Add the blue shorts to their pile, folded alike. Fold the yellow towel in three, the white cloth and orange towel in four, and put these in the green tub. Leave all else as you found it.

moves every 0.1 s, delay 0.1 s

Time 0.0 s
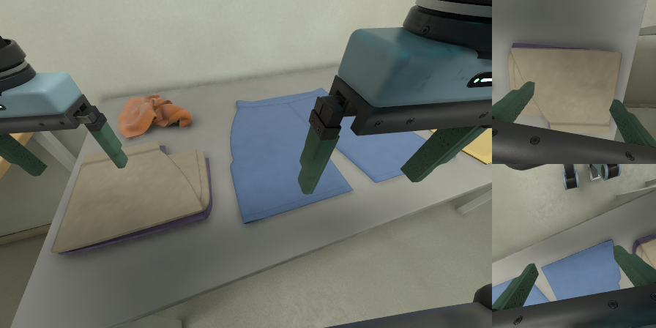C548 R529540279500600499401500488110e603506285 L435554297500600500401500488110e374514252 E493548

hold
E491498
E467493
E434485
E401477
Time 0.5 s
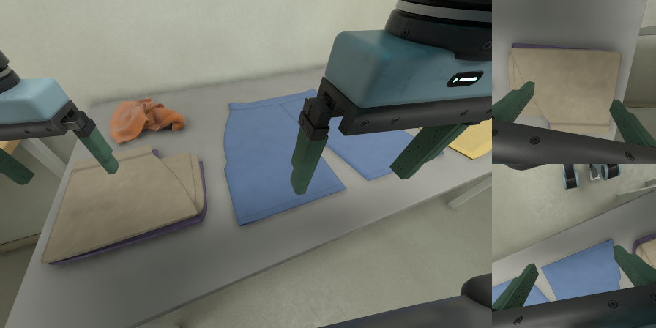C546 R523541282500600499403500477110e596506296 L428555290500600500403500477110e372514238 E486546

E377471
E366469
E371470
E390475
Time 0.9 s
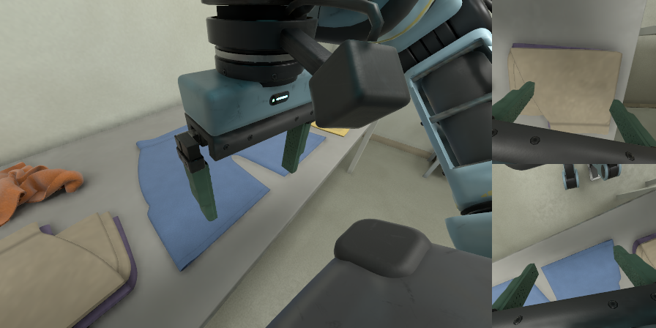C539 R492543286501600500428500430110e548509335 L407558244500600500428500430110e385517171 E456539

E421482
hold
hold
hold
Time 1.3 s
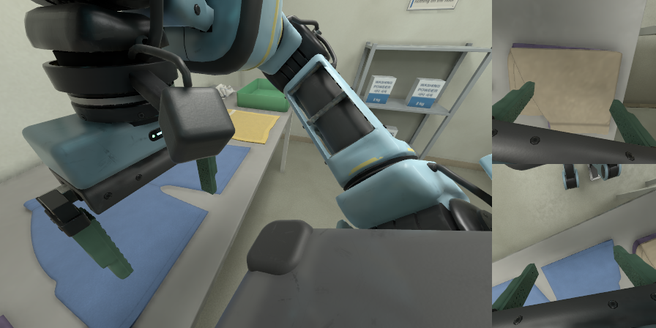C536 R477545282501600500449500414110e518510344 L406559219500600500449500414110e404519143 E440536

hold
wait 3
E500497
E500487
E500469
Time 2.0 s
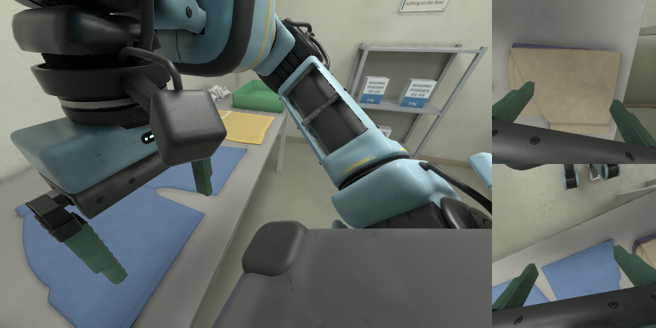C535 R477545282501600500450500414110e517511344 L406559218500600500450500414110e405519142 E440535

E500448
E500426
E500404
E500384
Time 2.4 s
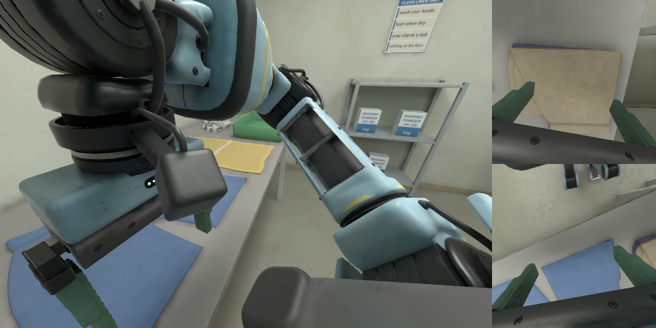C522 R477550281501600500450500414110e517516343 L406565218500600500450500414110e405524141 E440522

E540406
E592442
E639476
E667492
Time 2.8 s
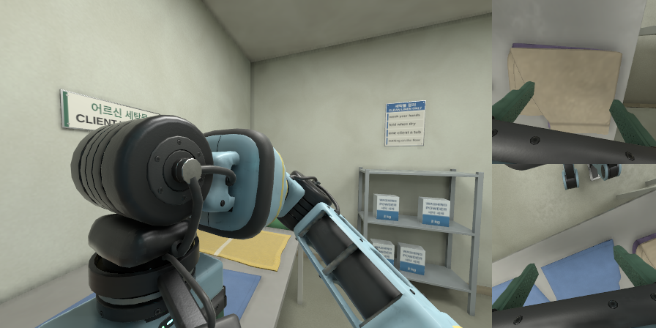C501 R489559285501600500433500426110e541525337 L406573238500600500433500426110e389533163 E452501

E680498
E686499
E688500
E687500
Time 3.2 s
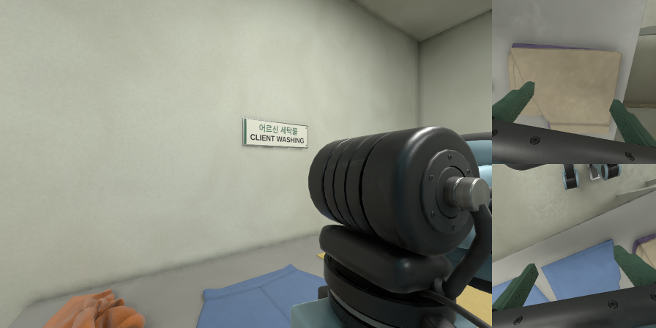C500 R531559275500600499400500494110e606525276 L439574299500600500400500494110e375533257 E496500

E683500
E675500
E649516
E594558
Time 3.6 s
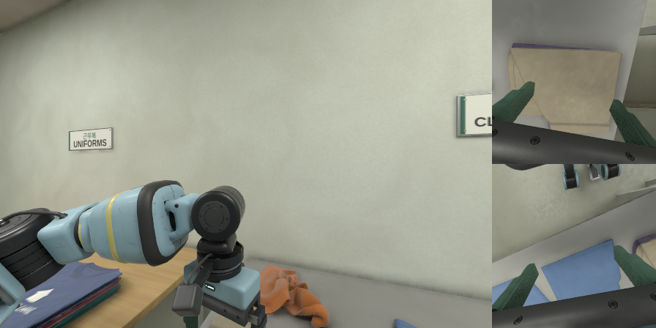C501 R556559233500600499430500572110e605525177 L514573318500600500430500572110e440533339 E545501

E547591
E516604
E505595
E501577
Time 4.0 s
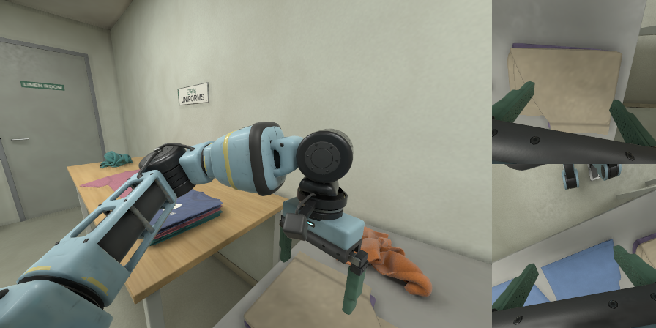C520 R556551222499600499443500582110e596517160 L528565313500600500442500582110e459525346 E554520

E500555
E500533
hold
hold
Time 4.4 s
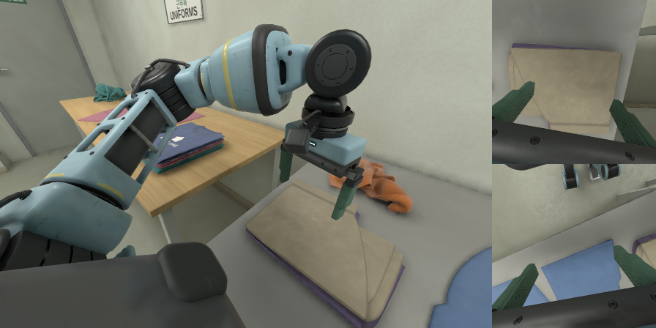C534 R556546223500600499442500582110e596511161 L528560314500600500442500582110e459519347 E554534

hold
hold
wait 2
E498501
E484510
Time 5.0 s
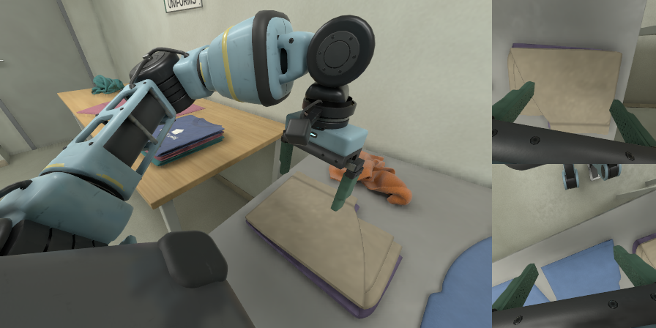C535 R556545224500600499442500582110e596511161 L528559314500600500442500582110e459519347 E554534

E457527
E431544
E418551
E429545
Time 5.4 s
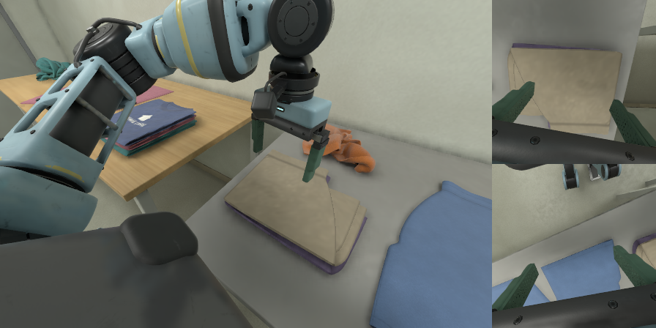C543 R556542239500600499425500566110e609508187 L507556320500600500425500566110e432516336 E541543

hold
hold
hold
hold
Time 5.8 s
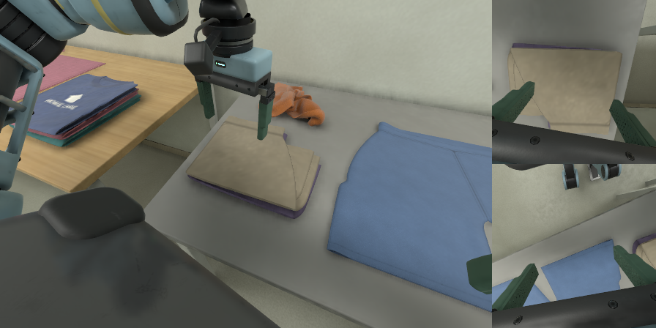C549 R553540248500600499416500554110e614506206 L493554322500600500416500554110e416514326 E532548

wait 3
B501500497
B503501487
B507503470
B512505453
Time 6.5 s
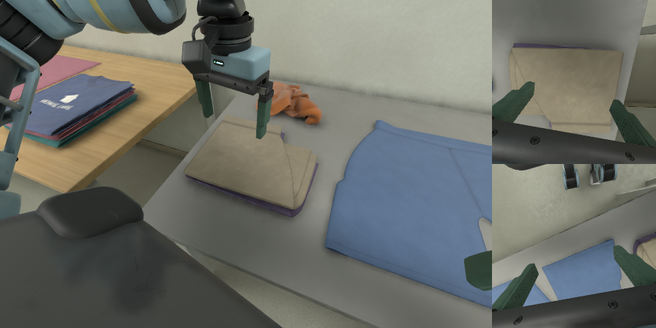C548 R553540248500600499416500554110e614506204 L493554322500600500416500554110e419514328 E532548

B515506441
B516506435
B516506435
B515506440
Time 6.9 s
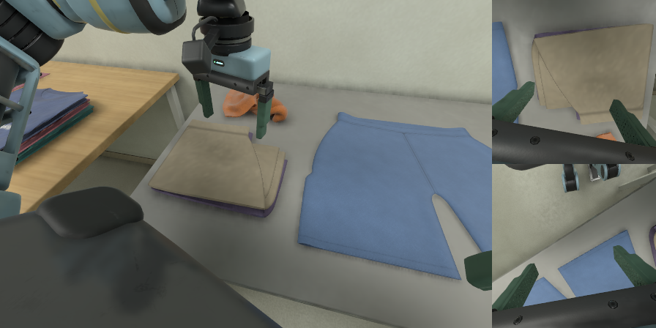C549 R553540248500600499416500554110e614506203 L493554322500600500416500554110e420514328 E532548

B512505450
B509503465
B504501482
hold
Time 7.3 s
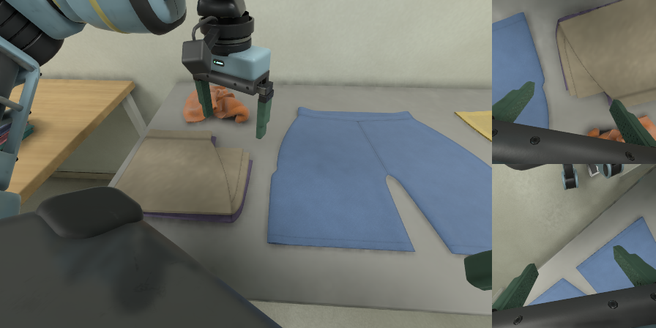C549 R553540248500600499416500554110e614506205 L493554322500600500416500554110e416514326 E532548

hold
hold
hold
hold
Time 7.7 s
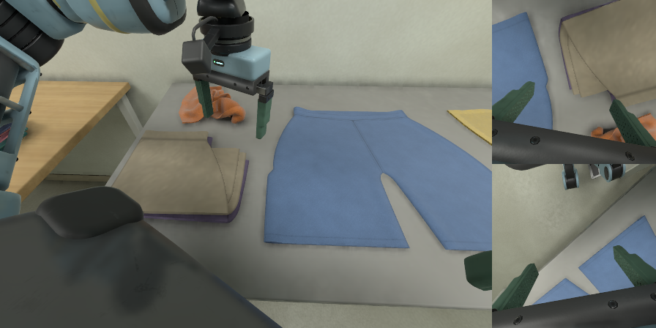C549 R553540248500600499416500554110e614506206 L493554322500600500416500554110e417514326 E532548

hold
hold
B506503500
B518509501
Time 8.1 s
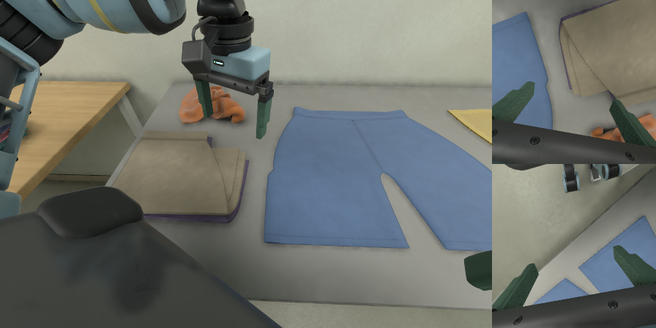C548 R553540249500600499416500554110e614506206 L493554322500600501416500554110e417514327 E532548

B530515502
B535517503
B529514502
B515508501
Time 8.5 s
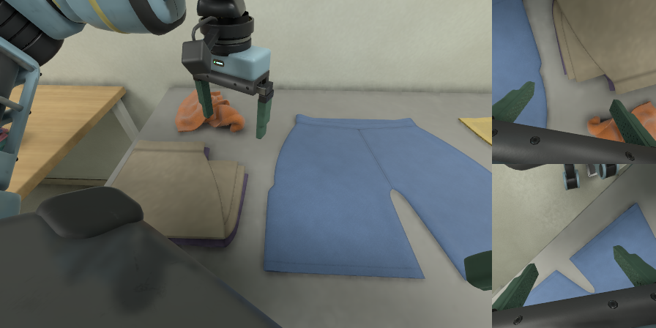C549 R553540248500600499416500554110e614505204 L493555322500600500416500554110e416513325 E532548

hold
hold
hold
hold
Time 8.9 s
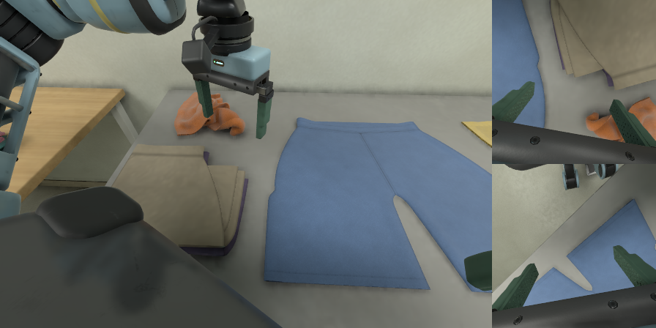C548 R553540249500600499416500554110e614506206 L493554322500600500416500554110e417514326 E532548

hold
hold
hold
hold
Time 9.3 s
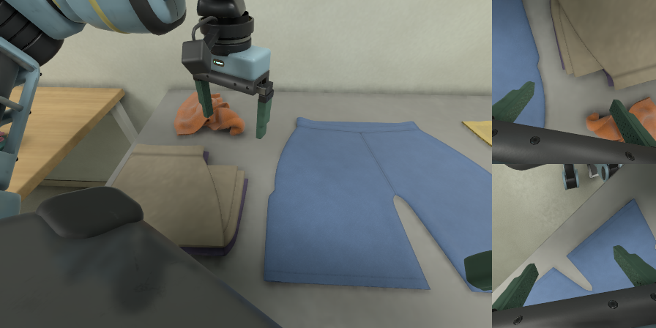C549 R553540249500600499416500554110e614506206 L493554322500600500416500554110e417514326 E532548

R499512506499498500494 L510502506503498499494
R497525512499495501482 L520504513506495497482
R495537518498492501500 L531507520509492496500
R492543522497490501488e498520525 L537508525511490495488
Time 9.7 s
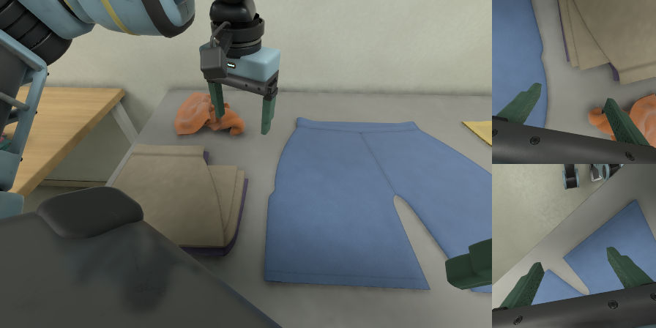C549 R552552254499600496411501546085e614511211 L503556328504599510411498546086e422513327 E532548

R489543521497490502500e495520526 L539510528512490494500
R487539519498490502489e495521525 L538511529513490494489
R485533516498490501500e494518524 L536512530513490494500
R484528513498490501495e491514523 L535513531513490494495
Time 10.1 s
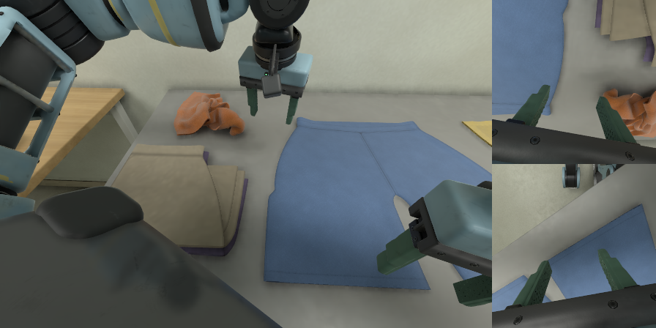C549 R546568262498600492405501532064e612519222 L519561340509595529405499533064e434513328 E532548

R482523510498491501500 L533515532512492495500
R479519508498492501495 L532515532511494497495e529503499
R476517507497492501500 L531516533511495497500
R474516506498493500494 L530518534510495497494
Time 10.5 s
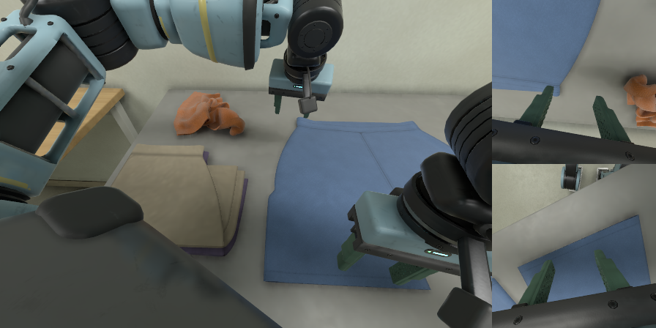C549 R538575265498599488402500522059e606524233 L531567352510590543403499525059e447515328 E532548

R470515506498493500500 L528520535510495498500
R468513506498493501495 L527521535511495498495
R465510505498492501500 L526523536511495498500e531516495
R465507503498492501497 L524523535510495498500e532517494
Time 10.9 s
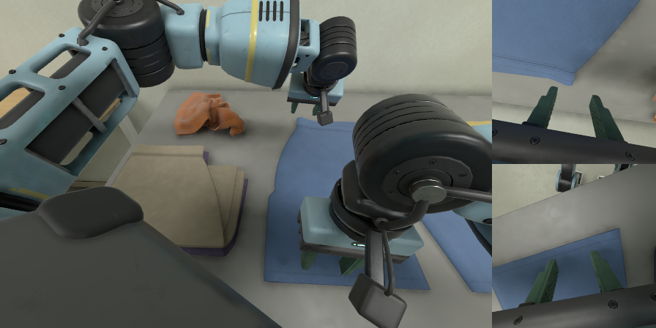C549 R522581267499599484400500509045e595527244 L544577369508581558401499516048e461522327 E532548

R471503502498494501500 L519518529508496498500e525514494
R479501502499496500500 L512513521506498498500
R489501500499498500500 L506508511503499499500
L502501504502499499497
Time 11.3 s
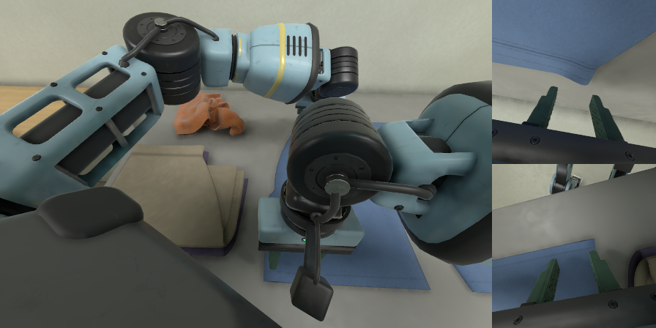C549 R515582268500598482400500504045e587527251 L549582376508577563401500513048e469527325 E532548

L500500500501500500500
hold
hold
hold
R500503500 L501502501
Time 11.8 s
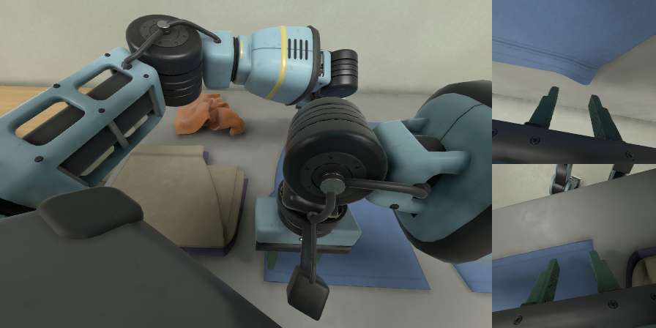C549 R515582268499598482400500504045e588528250 L549582376508576564401500513045e469527325 E532548

R500507500 L501505501500499500500
R501512499 L501509502
R501514499e501504500 L501511503500498500500
R501515499 L502512503
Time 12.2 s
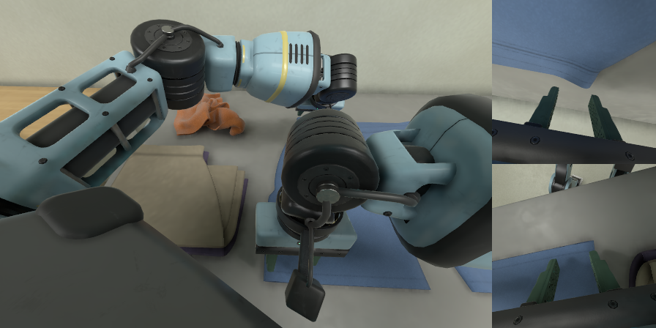C549 R515587268499598482400500504045e588529251 L549586377507577564401500511045e471529324 E532548

R501514500 L502511503500499500500
R501512500 L501509503500499500500
R500508500 L501507501
L501503501500499500500
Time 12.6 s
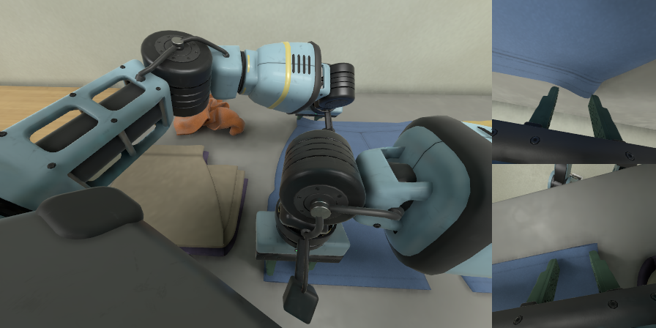C549 R515591267499598482400500504045e588532251 L550589378506577564400500510045e472532324 E532548

R500501499
hold
hold
R500501500 L500501500
R500502500 L500502500
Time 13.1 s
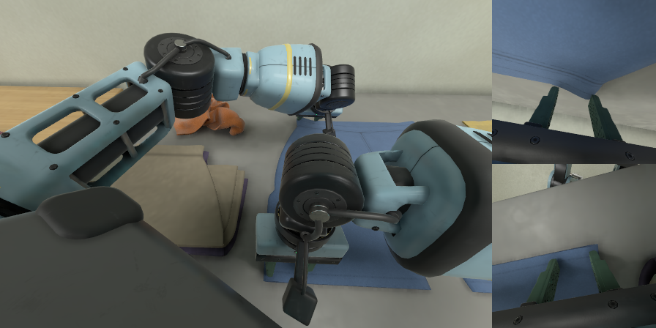C549 R515591267499598482400500504045e588532251 L550589378506577564400500509045e473532324 E532548

R500502500
hold
hold
R500501500 L500501500
R500502500 L500503500
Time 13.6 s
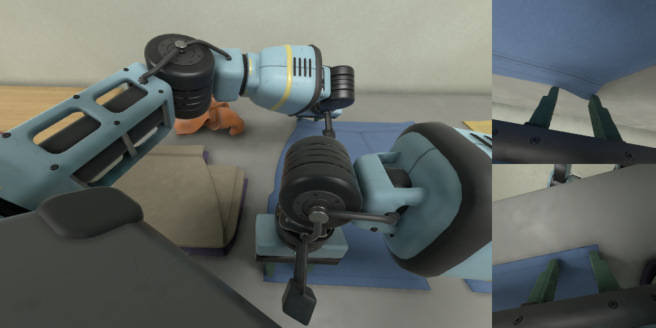C549 R516592267499598482400500504045e588533251 L550590378506577564400500509045e473533324 E532548

hold
hold
hold
R500501500 L500501500
R500503500 L500502500
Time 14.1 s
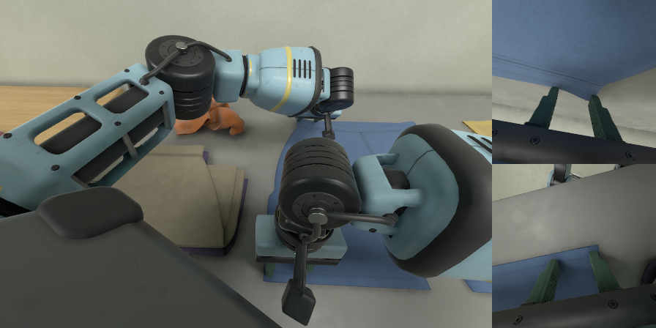C549 R515593267499598482400500504045e588533251 L550590378506577564400500509045e473533324 E532548

hold
hold
hold
R500501501 L500501500
R500502501 L500503500
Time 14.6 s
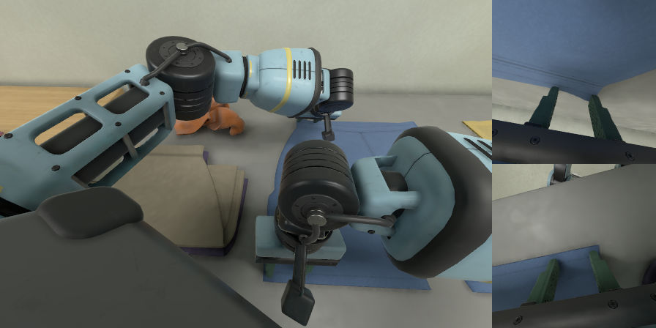C549 R515593267499598482400500504045e588533251 L550591378506577564400500509045e473533324 E532548

R500502500
hold
hold
R500502500 L500501500
R500503500 L500502500
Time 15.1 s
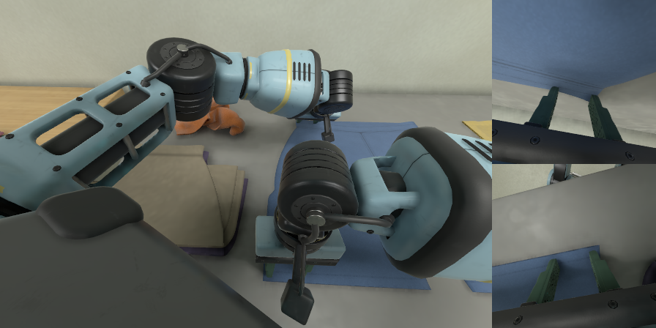C549 R516594267500598483400500504045e588533251 L550592378506577564400500509045e473534324 E532548

hold
R500503500
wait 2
L500502500
L500503500
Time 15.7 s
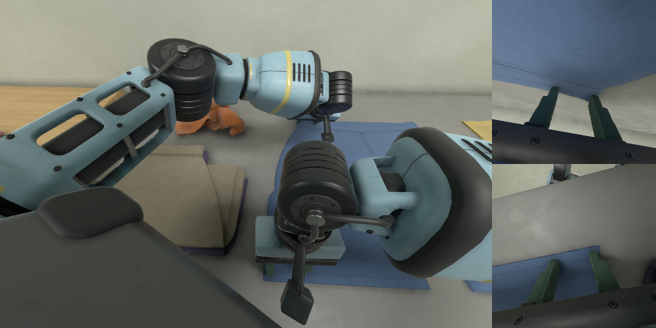C548 R516594267500598483400500504045e588533251 L550592378506576564400500509045e473534324 E532548

hold
hold
R501503500500500500492 L501503500499500500492
R503503500500500500490 L502503500499500500490
R504503500500500501490 L503502500500500500492
